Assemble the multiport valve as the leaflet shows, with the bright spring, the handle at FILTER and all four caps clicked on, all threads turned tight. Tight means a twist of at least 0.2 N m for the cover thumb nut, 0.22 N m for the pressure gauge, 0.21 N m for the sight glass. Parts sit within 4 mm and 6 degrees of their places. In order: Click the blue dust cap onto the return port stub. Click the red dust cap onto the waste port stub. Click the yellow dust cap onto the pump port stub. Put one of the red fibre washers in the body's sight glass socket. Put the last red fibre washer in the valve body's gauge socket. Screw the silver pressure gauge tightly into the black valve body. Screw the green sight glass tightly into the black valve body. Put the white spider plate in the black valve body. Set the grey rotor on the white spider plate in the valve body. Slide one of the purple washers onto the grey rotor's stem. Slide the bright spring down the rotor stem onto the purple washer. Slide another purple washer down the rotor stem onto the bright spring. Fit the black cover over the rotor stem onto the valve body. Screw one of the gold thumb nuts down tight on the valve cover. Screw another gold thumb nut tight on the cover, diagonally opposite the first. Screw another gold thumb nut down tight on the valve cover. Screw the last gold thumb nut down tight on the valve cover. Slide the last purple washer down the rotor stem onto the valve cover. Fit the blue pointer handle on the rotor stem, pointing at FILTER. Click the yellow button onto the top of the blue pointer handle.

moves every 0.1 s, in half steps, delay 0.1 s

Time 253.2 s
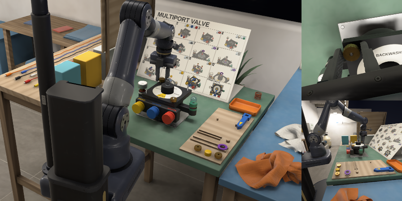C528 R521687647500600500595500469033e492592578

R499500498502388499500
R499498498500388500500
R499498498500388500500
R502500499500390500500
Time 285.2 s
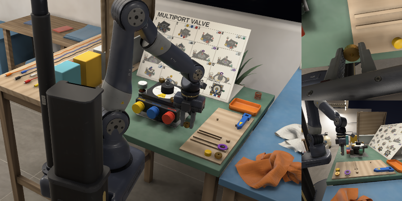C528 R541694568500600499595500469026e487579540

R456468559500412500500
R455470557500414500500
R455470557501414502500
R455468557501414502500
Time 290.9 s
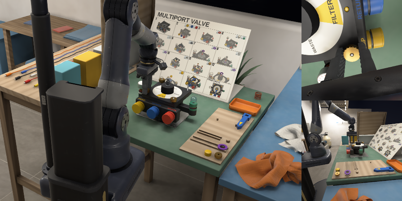C528 R504687619500600500448500415026e481580555

R499502498500614500500
R499502498500612500500
R500502500500600500500
R500502500500580500500
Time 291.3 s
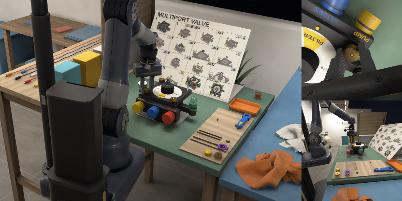C528 R503687619500600500402500480026e480580555

R500502500500548500500
R500502500500518500500
hold
hold
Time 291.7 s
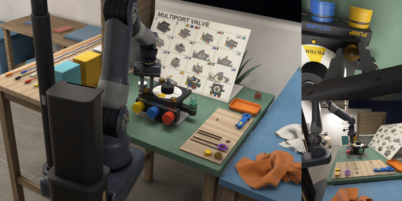C528 R503687619500600500400500509026e480580555

R500502500500500500510
R500502500500500500507
hold
hold
R499498498500476500500
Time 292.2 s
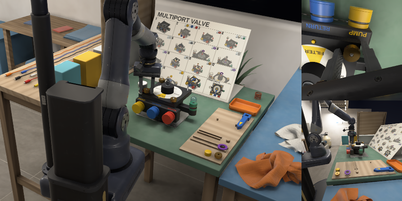C528 R503687619500600500400500509036e481580555

R500496500500430500500
R500496500500400500500
R502498499501390502500
R502500499501388502500
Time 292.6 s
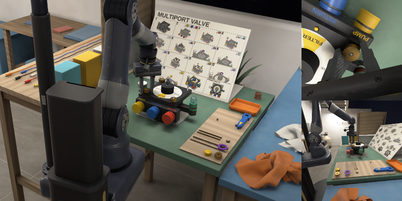C528 R503687619500600500406500465033e480580555

R500500500500388500500
R500500500500388500500
R499500498500386500500
R501500497500388500500
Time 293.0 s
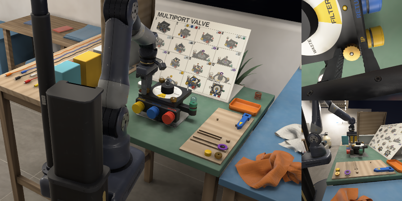C528 R503687619500600500464500407033e481580555

R502498499500388500500
R502498499501388502500
R499500498501388502500
R499500498500388500500
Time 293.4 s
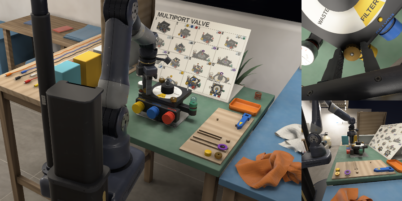C528 R503687619500600500545500411033e481580555

R500500500500388500500
R502498499500390500500
R502498499500388500500
R499500498500386500500
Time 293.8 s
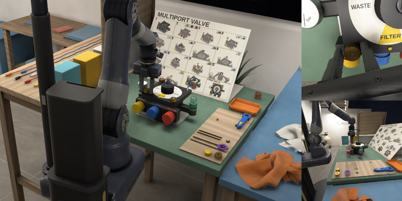C528 R503687619500600500597500475033e481580555

R499500498500388500500
R502500499500388500500
R502500499500388500500
R499500498500390500500
